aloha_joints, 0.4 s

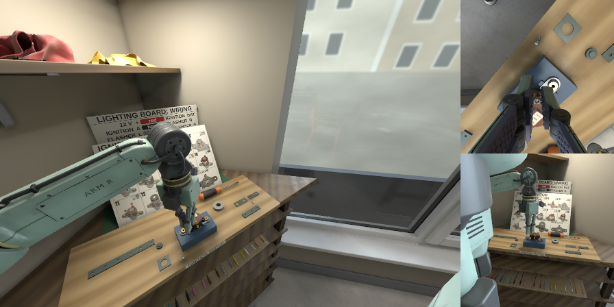R joints -53 105 60 125 -120 -104 143, 549 -79 114, 1 -1 -100, 67 74 0, 8. Torso joints 586. Base. Camera 236 -45 484, 77 -43 -47, -48 -87 0
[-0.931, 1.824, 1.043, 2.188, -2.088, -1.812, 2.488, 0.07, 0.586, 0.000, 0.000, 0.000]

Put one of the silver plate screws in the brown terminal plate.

[-1.000, 1.771, 0.991, 2.275, -2.021, -1.738, 2.479, 0.07, 0.586, 0.000, 0.000, 0.000]
